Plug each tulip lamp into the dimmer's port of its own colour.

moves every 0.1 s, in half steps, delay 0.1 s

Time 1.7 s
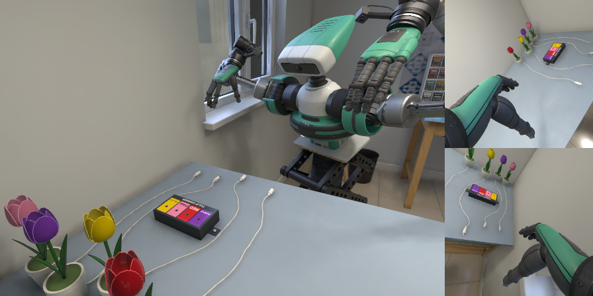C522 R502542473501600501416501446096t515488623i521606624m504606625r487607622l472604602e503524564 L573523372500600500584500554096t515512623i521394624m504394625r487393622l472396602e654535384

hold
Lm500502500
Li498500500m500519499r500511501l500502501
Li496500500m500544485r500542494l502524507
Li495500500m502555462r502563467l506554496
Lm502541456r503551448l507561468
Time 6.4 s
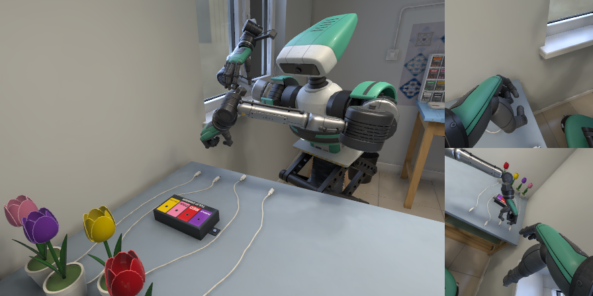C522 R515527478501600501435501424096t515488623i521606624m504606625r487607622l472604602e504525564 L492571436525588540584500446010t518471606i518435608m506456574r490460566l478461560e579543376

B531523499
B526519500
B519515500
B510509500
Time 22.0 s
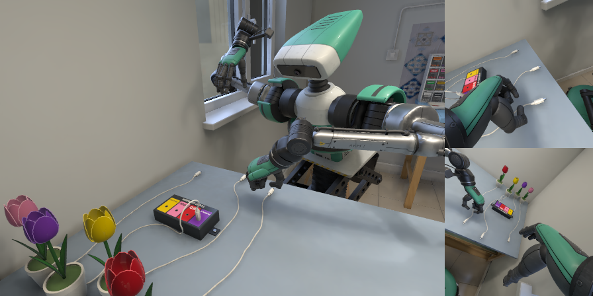C522 R510527465501600501435501424096t515488623i521606624m504606625r487607622l472604602e499525550 L528588397520594528587496451010t518471606i517435608m506456574r490459566l478461559e620543347

L516518508520506494500
L510514507512504496500
L505508503507502497500
hold
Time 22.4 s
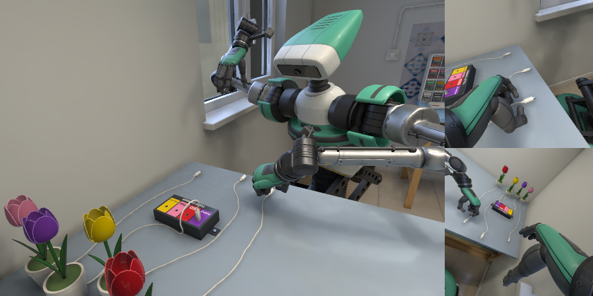C522 R510527465501600501435501424096t515488623i521606624m504606625r487607622l472604602e499525550 L531592399524589539585500448010t518471606i517435608m506456574r490459566l478461559e621545347

L502502501
hold
hold
hold
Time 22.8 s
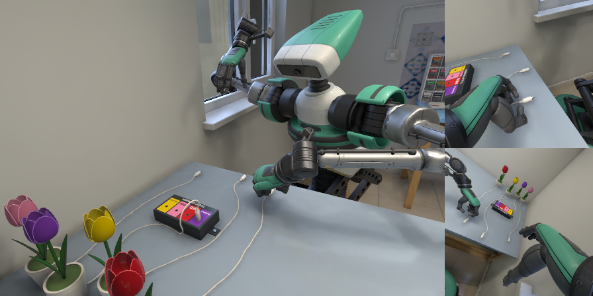C522 R510527465501600501435501424096t515488623i521606624m504606625r487607622l472604602e499525550 L531592399524588540585500448010t518471606i517435608m506456574r490459566l478461559e621546347

L500508512
L499516523500502500500
L499526531
L498528529500502500500
L499528521
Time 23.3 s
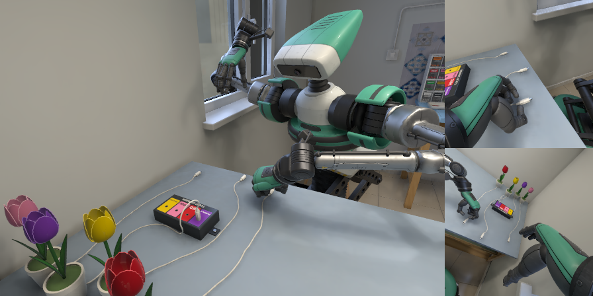C522 R510527465501600501435501424096t515488623i521606624m504606625r487607622l472604602e499525550 L531596404525588539585500447010t518471606i517435608m506456574r490459566l478461559e619547347

L501526510
L501522503
L500514500
L500508500
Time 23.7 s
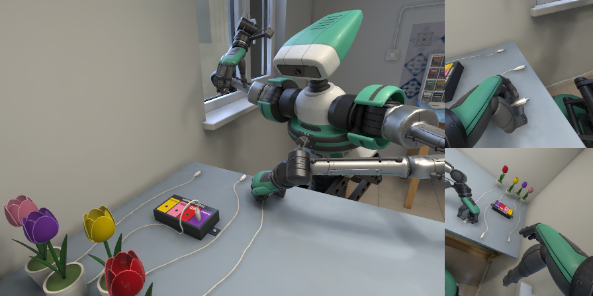C522 R510527465501600501435501424096t515488623i521606624m504606625r487607622l472604602e499525550 L531601406525588540585500447010t518471606i517435608m506456574r490459566l478461559e618548347

hold
hold
Lt499497500i500503500
Lt500495500i501505500
hold
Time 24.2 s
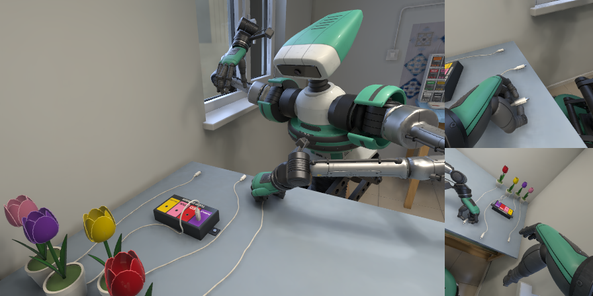C522 R510527465501600501435501424096t515488623i521606624m504606625r487607622l472604602e499525550 L531601406525588540585500447007t518469606i518438608m506456574r490459566l478461559e618548347

Li500505500
Li500504500
Li500504500
Lt499500499i500501499
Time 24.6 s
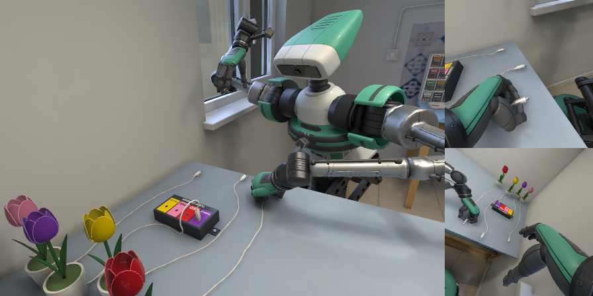C522 R510527465501600501435501424096t515488623i521606624m504606625r487607622l472604602e499525550 L531601406525588540585500447002t518466606i518442607m506456574r490459566l478461559e618548347

Lt500496497i501505497m500500498r500500498l501500498
Lt501491495i502508495m500500497r500500497
Li502509496m500500497l501500497
L501498498t500490496i501509496m500500497r500500497
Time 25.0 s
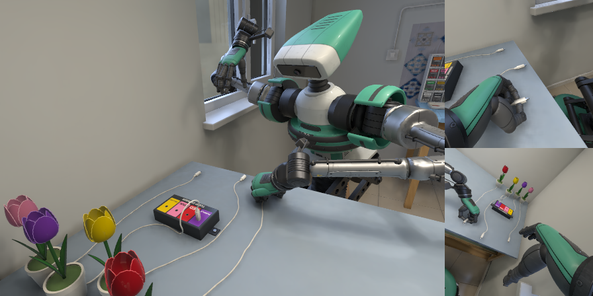C522 R510527465501600501435501424096t515488623i521606624m504606625r487607622l472604602e499525550 L531601406525588540585500447001t519465605i519443606m506456571r490459563l479460557e618548347

L496482495497500501500t500490496m500500497r500500497l500500498
L492462490494498501500i502510496m500500497l500500498
L485442486484496506500t500493497i501507497m500500497r500500497l500500498e499468502
L480434482474492507500t501496498i501504498m500500497l500499498e498454503
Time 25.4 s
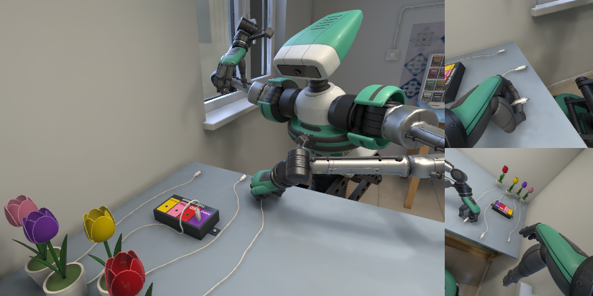C522 R510527465501600501435501424096t515488623i521606624m504606625r487607622l472604602e499525550 L530597404524590537585499448000t518465606i520443607m506456568r490460560l479460555e618545347

L474428481466490509500m500500497r500499497l500499498
L469426478463490509500t501495498i501505498m500500497l500499498
L463432476462490511500t500495498i500504498l500499498
L458434473462490511500m500499498r499499499
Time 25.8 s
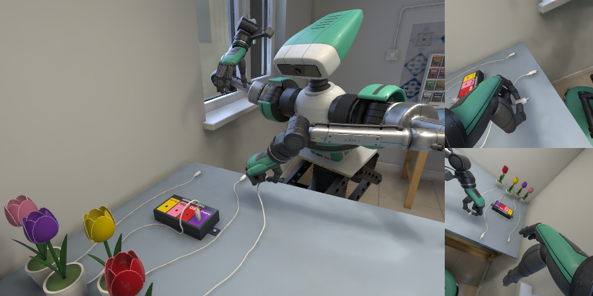C522 R511527465501600501435501424096t515488623i521606624m504606625r487607622l472604602e499525551 L523581398515598513589492455001t518465606i519443607m506456564r491459557l478459552e615536348

L455436473462490511500r499499499l500499499
L454438475462488511500e466444519
L450442475462488511500r500499499
L447446471462490511500
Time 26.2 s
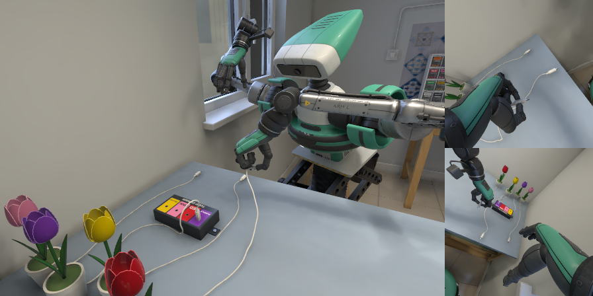C522 R510527465501600501435501424096t515488623i521606624m504606625r487607622l472604602e499525550 L513569392508599488593488465001t518465606i519443607m506455563r490458556l478458551e608526352

L445448471462490511500
L443452470462490511500t501494497i501505497
L440458471462490511500t501493497i501506497
L439464470462490511500t502492496i502507496e453460536
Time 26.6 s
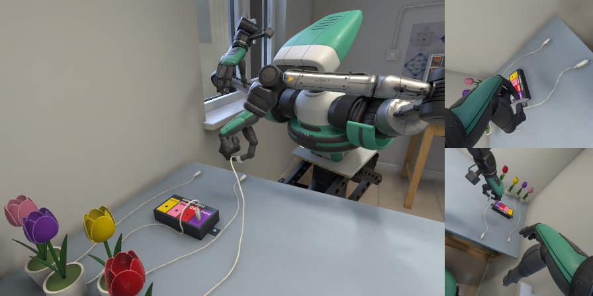C522 R510527465501600501435501424096t515488623i521606624m504606625r487607622l472604602e499525550 L501559385503593463596488475001t518465606i519443607m506455563r490457556l478458551e599518357

L434470469462490511500t502491496i502508496e452464538
L432474468461490513500t502490495i502510495e448470540
L430484469461490513500t501489494i501510494e445480541
L429496470462488511500t501488494i501511494e441488543
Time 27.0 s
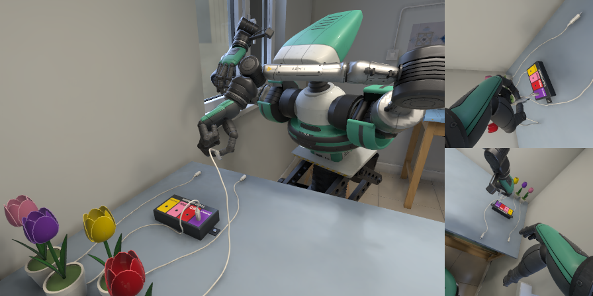C522 R510527465501600501435501424096t515488623i521606624m504606625r487607622l472604602e499525550 L488553378499580440598490486001t519465606i520443608m506455563r490457556l478458551e588512365

L428514472462488511500e437498542
L431532474462490511500e434506543
L444556483462490511500e439514539
L459574493462490511500e440524537
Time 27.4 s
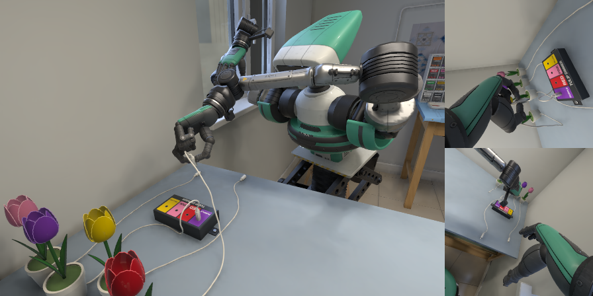C522 R510527465501600501435501424096t515488623i521606624m504606625r487607622l472604602e499525550 L475556372500564424600494495000t519465606i520443608m506455563r490457556l478458551e575512374

L477580502467492510500e449532527
L491578506474494507500e460550507
L498558506485498505500t501490495i500510494e475552491
L501542506t501494497i500507496e484544487
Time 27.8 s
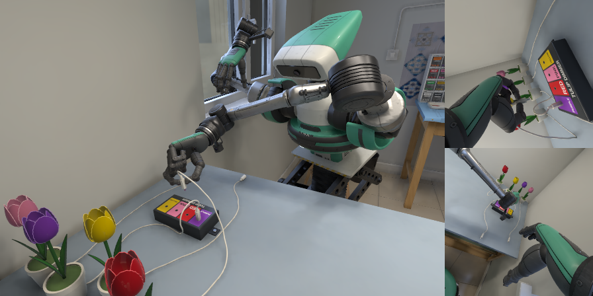C522 R510527465501600501435501424096t515488623i521606624m504606625r487607622l472604602e499525550 L471570372501547412600499501000t519465606i520443608m506455563r490457556l478458551e566521376

L502520501t501495498i500505498e494524491
L503510502500500500500
L502502501
hold
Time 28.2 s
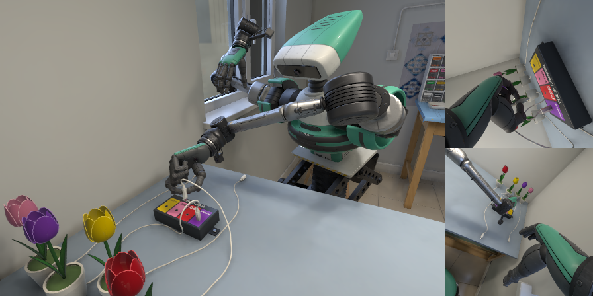C522 R510527465501600501435501424096t515488623i521606624m504606625r487607622l472604602e499525550 L471574373501546411600500501001t519465606i518443608m506455563r490457556l478458551e566524375

hold
hold
L501510498
L499522497501500503500
L501532496499500504500
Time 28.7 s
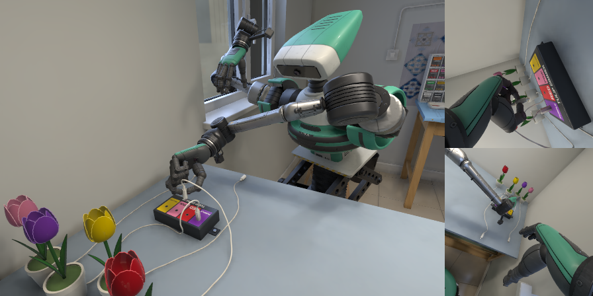C522 R510527465501600501435501424096t515488623i521606624m504606625r487607622l472604602e499525550 L471576372501546411600501501001t519465606i518443608m506455563r490457556l478458551e565525375

L501534496499500504500
L501532498499500504500
L500528500501500503500
L500522500
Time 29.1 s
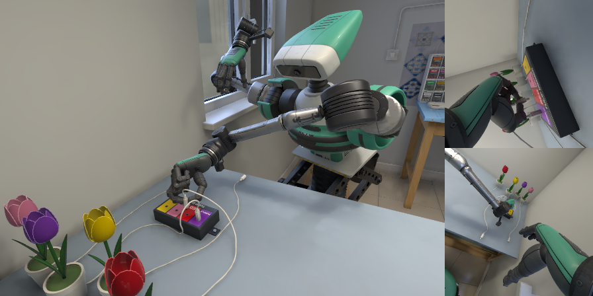C522 R510527465501600501435501424096t515488623i521606624m504606625r487607622l472604602e499525550 L471582372499546411600503501001t519465606i518443608m506455563r490457556l478458551e564529374

L500518500
L502514501
L502508501
L501506498i501506496
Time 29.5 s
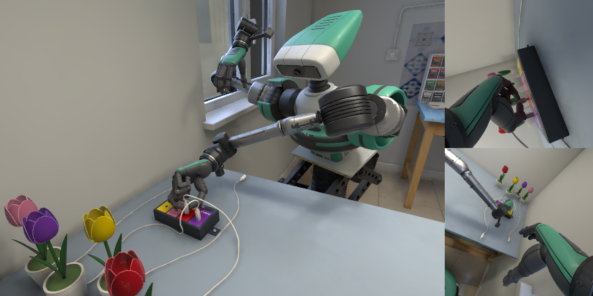C522 R510527465501600501435501424096t515488623i521606624m504606625r487607622l472604602e499525550 L471585372499546411600504501001t518465606i518443608m506455563r490457556l478458551e564530374

L501506498t501493497i502508496
Lt501492496i502509495
Lt501491496
Lt501490495i501511493
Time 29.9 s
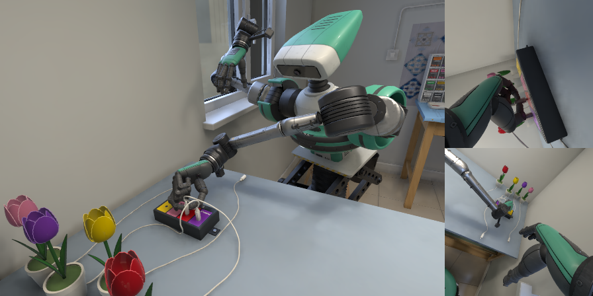C522 R510527465501600501435501424096t515488623i521606624m504606625r487607622l472604602e499525550 L471586372499546411600504501001t518465606i519443608m506455563r490457556l478458551e564530374

Lt502483491i503517489m500500501r500500501
L500504500t504476484i506523482
L500508500e499516494
L501514498t504475483i506524481r500499499e500518493
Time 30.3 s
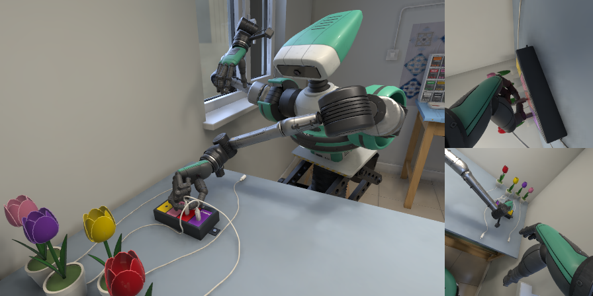C522 R511527465501600501435501424096t515488623i521606624m504606625r487607622l472604602e499525550 L471586372499546411600504501000t518464606i518443608m506455564r490457557l478458551e564531374

L502520497m500500499e501520491
L504522498
L506522499
L506528499
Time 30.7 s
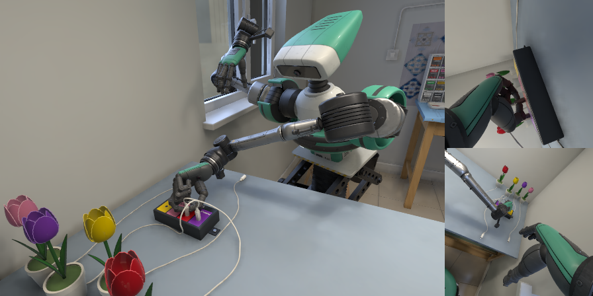C522 R511527465501600501435501424096t515488623i521606624m504606625r487607622l472604602e499525550 L471587372499546411600505501000t518464606i518443608m506455563r490457556l478458551e564533373

L505530496
L505532496
L506532494
hold
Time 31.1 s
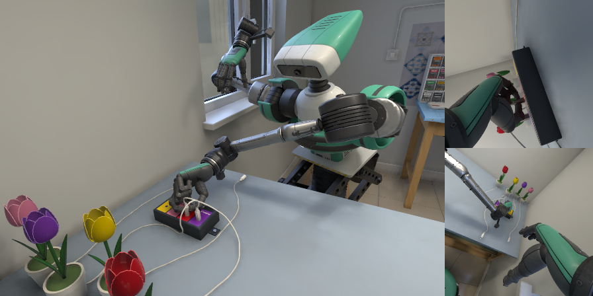C522 R511527465501600501435501424096t515488623i521606624m504606625r487607622l472604602e499525550 L471588372498546411600505501000t515463605i518442608m506455563r490457556l478458551e564534373

hold
hold
L502516497t505480487i505522484
L499506497t505483490i504520487
L498498499t505485492i504518489
